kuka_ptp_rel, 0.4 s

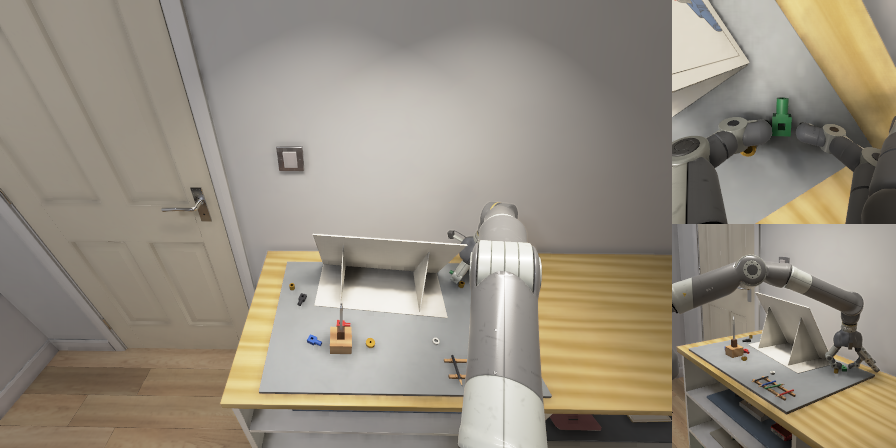R joints 8 63 -16 51 5 76 -15, 804 -157 826, 12 14 -98, 84 -54 2, 24, tips 0 -25 158, 30 122 159, 0 23 160, -30 123 159. Torso joints 689. Base. Camera 26 170 1574, 80 12 -59, 15 -99 0

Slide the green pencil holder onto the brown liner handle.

PTP_REL {A1 -0.25, A2 0.08, A3 -0.22, A4 -0.04, A5 -0.30, A6 0.10, A7 0.24}
GRIP(10.0)
SET_thumb({thumb_x 0.0, thumb_y 2.5, thumb_z 0.0})
SET_middle({middle_x 0.0, middle_y -5.2, middle_z 0.0})
